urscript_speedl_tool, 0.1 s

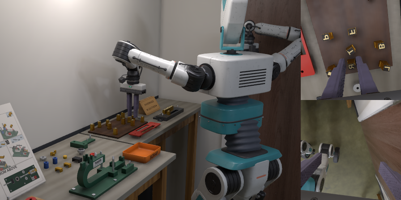R 528 392 2221, 0 100 0, 82 0 57, 128. L -77 588 2038, 0 100 0, -86 0 51, 24. Base. Camera 632, 1 24 97, 100 -2 0

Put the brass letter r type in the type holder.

speedl(in_tool([0.000, 0.000, 0.000, 0.00, 0.00, 0.00]), a=5) # right
rq_move(0) # right
speedl(in_tool([0.001, 0.000, 0.029, 0.00, 0.00, 0.00]), a=5) # left
rq_move(255) # left
set_base([0.000, 0.000, 0.00])
